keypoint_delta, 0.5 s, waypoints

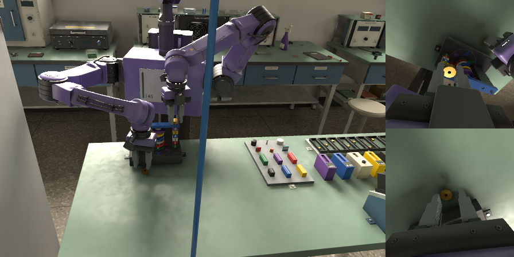R -147 653 848, -1 100 0, -99 0 13, 35. L -36 516 941, 0 100 -1, -92 0 -39, 24. Base. Camera 698, 3 51 86, 100 -5 0

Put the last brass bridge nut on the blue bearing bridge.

R506512501502500502501500498 L500500528522500510477500492
